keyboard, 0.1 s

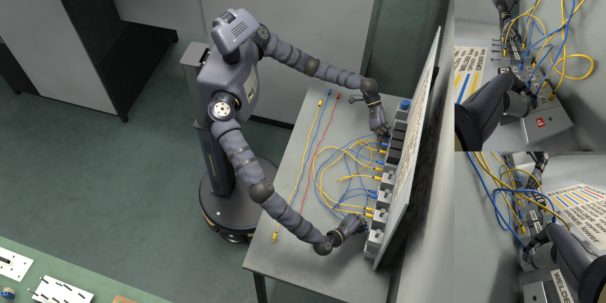R 364 1639 730, 77 63 6, 32 -47 82, 2, tips 18 34 125, 16 55 125, 7 45 63, -10 43 56, -22 42 51. L 519 1581 1128, 63 73 -28, 40 0 92, 0, tips 17 -36 124, 16 -58 126, 7 -45 63, -10 -43 56, -22 -42 51. Base. Camera 1689, -9 82 56, 99 11 0

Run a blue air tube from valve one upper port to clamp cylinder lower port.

R> a1 x2 thumb -1 -4 2 index -1 5 4 L> a2 r1 thumb -1 4 2 index -1 -4 2
